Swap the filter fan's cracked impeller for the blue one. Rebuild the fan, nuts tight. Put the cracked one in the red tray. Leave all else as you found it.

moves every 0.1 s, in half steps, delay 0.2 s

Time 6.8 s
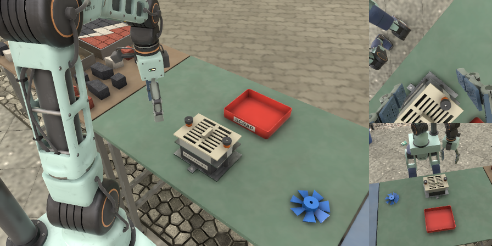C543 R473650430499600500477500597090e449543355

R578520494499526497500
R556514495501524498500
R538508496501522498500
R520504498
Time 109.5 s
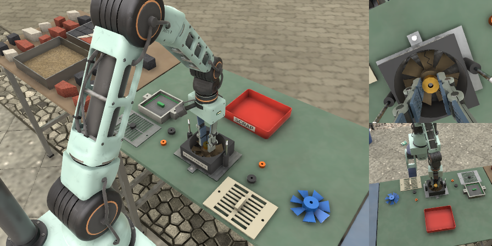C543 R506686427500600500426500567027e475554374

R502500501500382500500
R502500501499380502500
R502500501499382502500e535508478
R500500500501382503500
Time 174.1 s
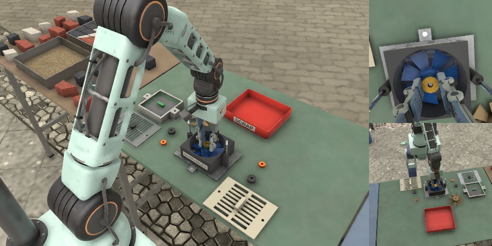C543 R506687428500600501423500563026e475554375

R499500502498612499500
R499498502500612500500
R499498502500612500500
R499498502500614500500
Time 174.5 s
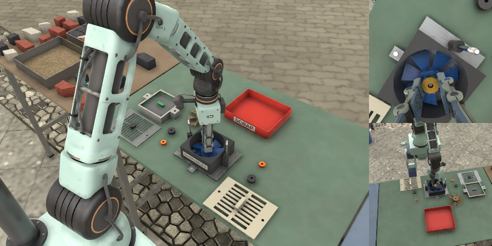C543 R506687427500600500497500600025e470554379

R499498502500612500500
R499498502498612499500
R499498502498612499500
R499498502500614500500
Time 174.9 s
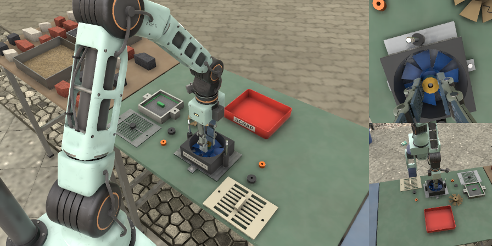C543 R506687427500600501573500568025e464555382

R499498502500614500500
R499498502500610500500e479506515
R498498504500586500500
R498498504500552500500
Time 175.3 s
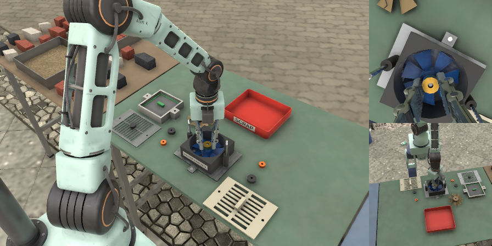C543 R506687427500600500600500491025e459556387

R497498503500534500500
R497498503500530500500
R497498503500524500500
R500500500500498500500
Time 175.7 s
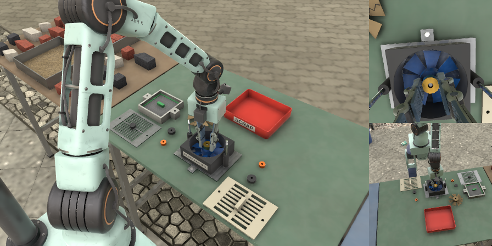C543 R506687427500600500584500446025e456557389

hold
R500500500500494500500
hold
hold
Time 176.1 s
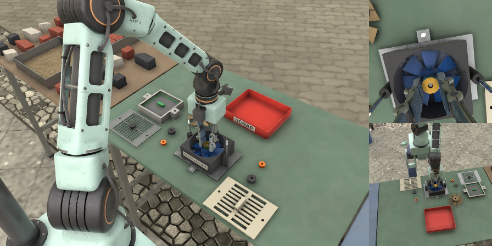C543 R507687427500600500581500442025e455557389

R500500500500498500517
hold
R500500500
hold
R500500500500498500500
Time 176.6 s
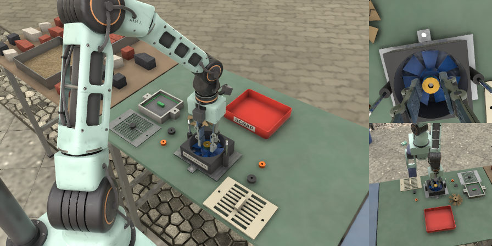C543 R506687427500600500582500442039e455557389

R500482500500480500500
R498458499500454500494
R490432502500436500500
R484414508500426500500
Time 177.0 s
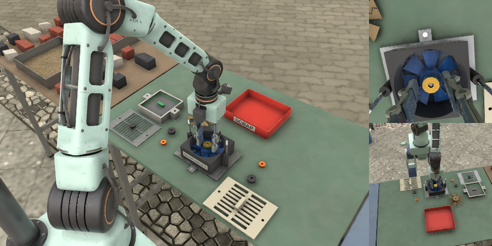C543 R506686427500600500585500448042e455557388

R475414513500422500500
R466426519499420502500
R447450530497416501500
R427478541498414499500
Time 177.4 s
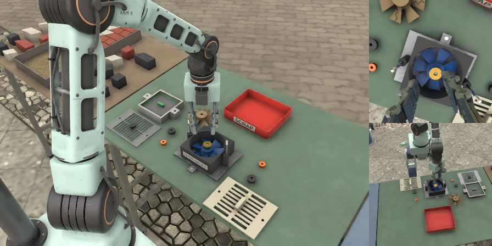C543 R503669429501600501600499498042e454550376

R412504550500412500500
R404522553499412502500
R402538555499410502500
R404548555501410503500
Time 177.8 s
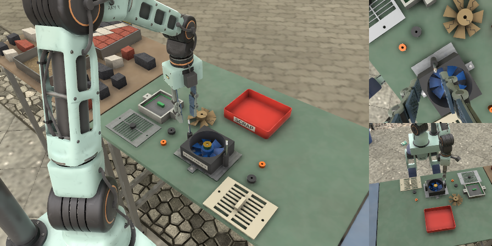C543 R489663437501600500581499559036e451548372

R407552552502412501500
R408554551502414501500
R408554551499414502500
R410554549499416502500
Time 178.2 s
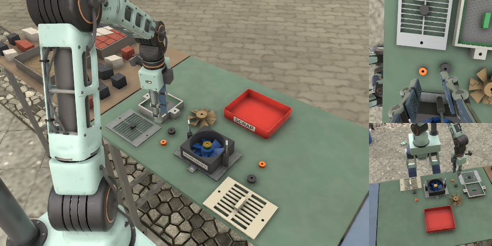C543 R468672449501600500526500597036e448552381

R421548543502420501500
R433540537504422502500
R449530529501428503500
R466522520501432503500
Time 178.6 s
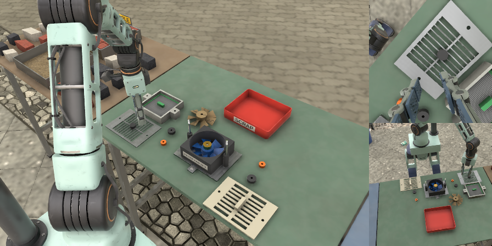C543 R449684459500600499463501593036e446559392

R483512510502454501500
R494502504
hold
hold
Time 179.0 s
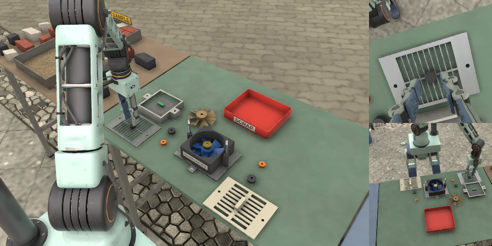C543 R441689464500600500425500566036e446563397

R501516498
R503532499
R503534499498502499500
R502524501
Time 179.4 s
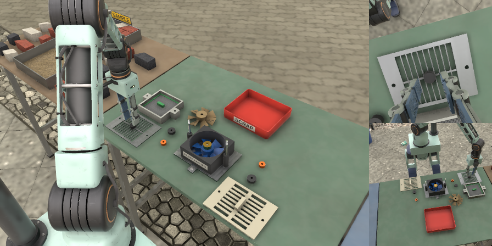C543 R440690464500600501424499565036e446563398

R500514500
hold
hold
R500500500500500500476
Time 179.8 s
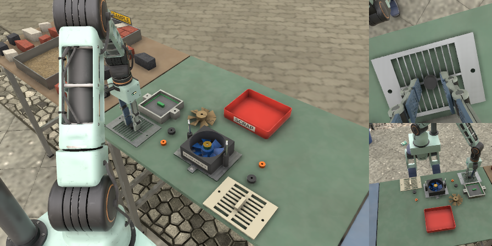C543 R441695464500600500425500566036e446566401

hold
hold
hold
hold
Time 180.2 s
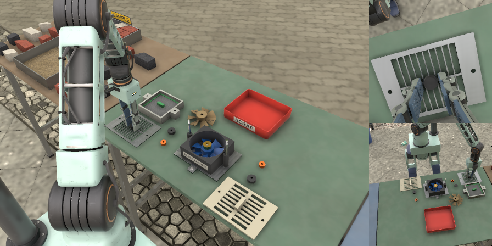C543 R441695464500600500425500566024e446566401

hold
hold
hold
R500472500
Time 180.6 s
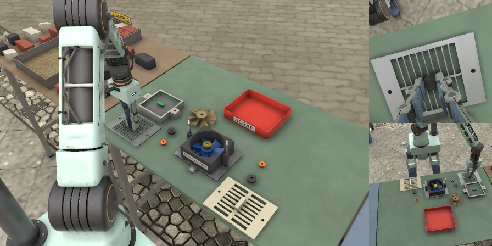C543 R441695464500600500425500566021e446566401

R500440500
R503408497
R509396493
R528402484
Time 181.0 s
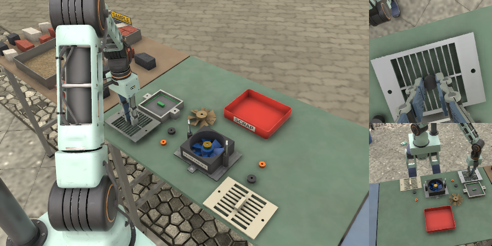C543 R441687464500600500425500566021e446563398

R548422472
R573442461499500502500
R592456449
R606466442
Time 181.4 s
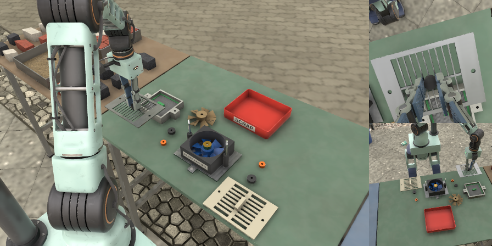C543 R448668460500600500425500566021e448555386

R610476437
R613486436
R615494437
R615496437
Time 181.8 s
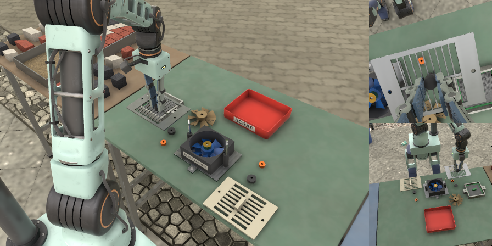C543 R471661447499600500425499566021e454549374

R610498439
R599502444
R582508454
R556516469
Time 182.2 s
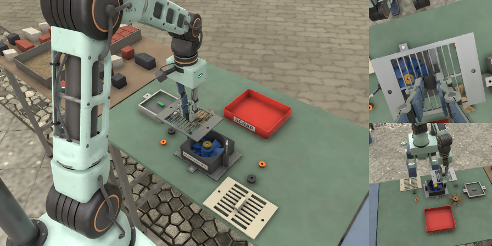C543 R496661433499600500425499566021e459547368

R533520483
R514514493
hold
R500500500
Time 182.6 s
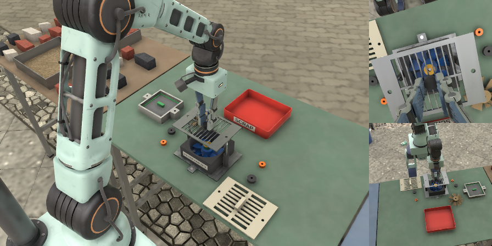C543 R506664428499600500425500566021e464548367

hold
hold
R499504502
R499508502
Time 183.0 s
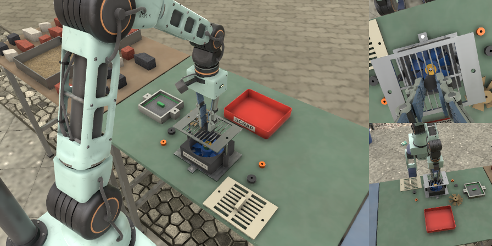C543 R507665427500600499425500566021e464548368

R500510500
R500510500
R500510500
R500512500
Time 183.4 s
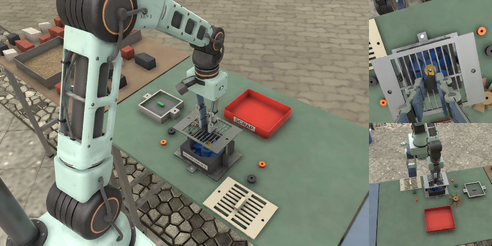C543 R507667428500600499425500566021e464549368

R500512500
R500510500
R500510500
R500510500
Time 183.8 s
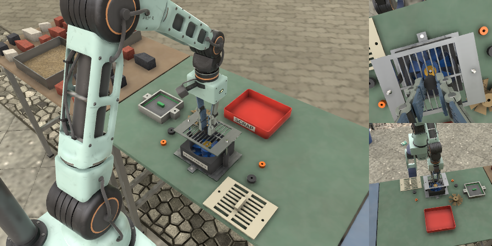C543 R507669428500600499425500566021e465549370

R500510500
R500510500
R500510500
R500510500
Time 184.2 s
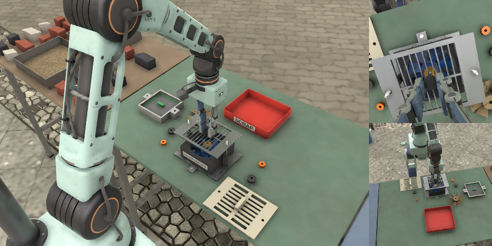C543 R506672428500600499425500566021e466550371

R500510500
R500512500
R500512500
R500510500
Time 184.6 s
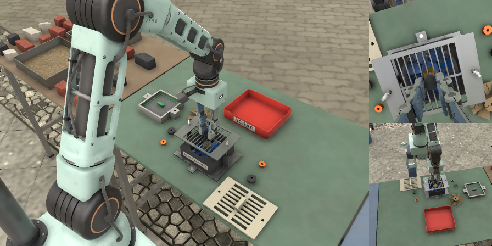C543 R506674428500600500425500566021e467550372

R500510500
R500510500
R500510500
R500510500
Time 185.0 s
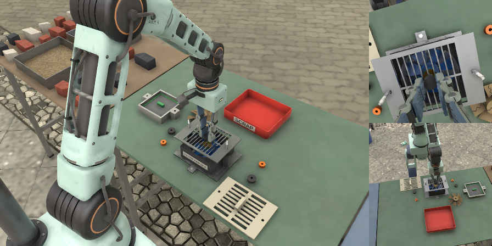C543 R506677428500600500425500566021e467551373

R500512500
R500512500
R500510500
R500510500
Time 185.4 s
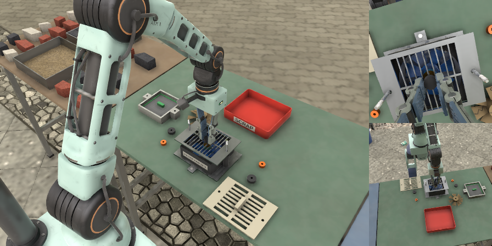C543 R506679428500600500425500566021e468552374

R500510500
R500510500
R500510500
R500498500
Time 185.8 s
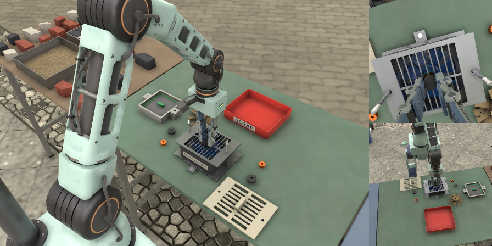C543 R506682428500600500425500566021e469553375

hold
hold
hold
hold
hold
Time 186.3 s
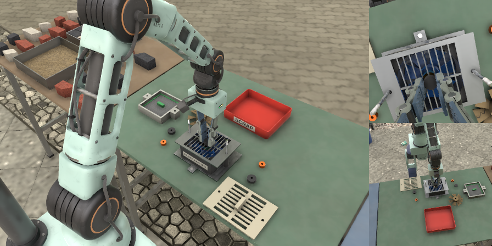C543 R506682428500600500425500566021e469553375

R500500500500500500515
R500496500500502500500
R500474500500514500500
R500448500501526498500
R497422501501534498500
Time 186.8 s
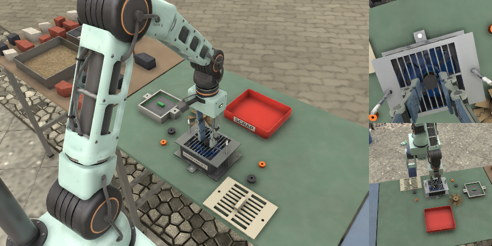C543 R506681428500600499426500567036e469553375

R496408505500538500540
R489416515499542502540
R479438530499542502540
R464470555500544500540
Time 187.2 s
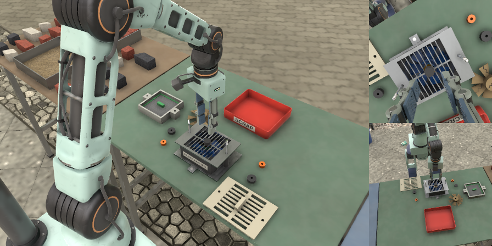C543 R506663428500600500446500584047e463548369

R452496575500544500540
R439516590500544500540
R434526596500546500540
R433532598500546500529
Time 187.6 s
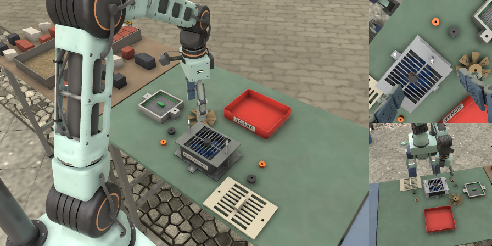C543 R497658441500600500477500597102e460549371

R436540597500546500500
R438550591502546501500
R440560588502546501500
R443566585503544499500
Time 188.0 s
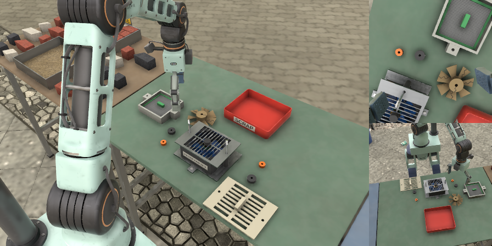C543 R483666462500600499511501599138e457556387

R445570581503542499500
R454562570503542499500
R463552558502540501500
R472538542502536501500
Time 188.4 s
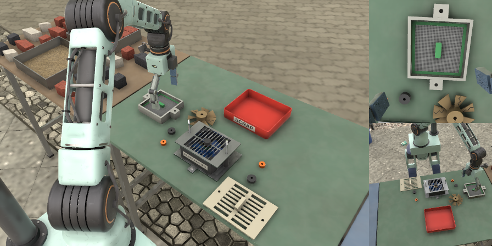C543 R471680480500600499543501590138e451569404

R481526529503532499500
R492512514503520499500
hold
R502500501502500501500
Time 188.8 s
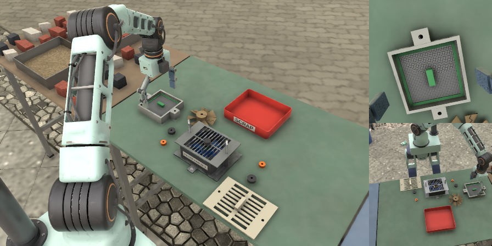C543 R465687489501600499565500576138e447579412

hold
R500504500
R501528498
R501552498
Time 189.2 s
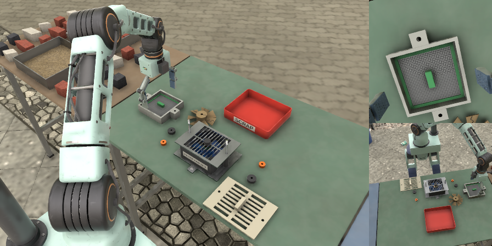C543 R465687489500600500566500575138e447580412

R500556500
R499546502
R499524502502500501500
R500508500
